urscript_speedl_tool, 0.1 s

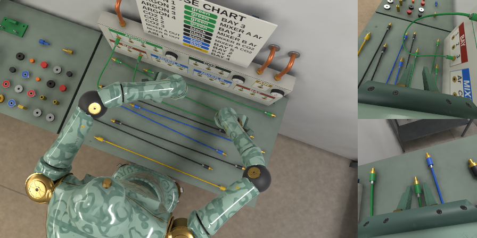R 317 1230 125, 60 76 -24, -37 -1 -93, 28. L -134 1094 309, -60 77 22, 34 0 94, 28. Base. Camera 2072, 0 99 16, 100 0 0

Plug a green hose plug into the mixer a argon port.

speedl(in_tool([-0.015, -0.004, 0.019, 0.00, 0.00, 0.00]), a=5) # right
rq_move(191) # right
speedl(in_tool([0.000, 0.000, 0.000, 0.00, 0.00, 0.00]), a=5) # left
rq_move(191) # left
set_base([0.000, 0.000, 0.00])
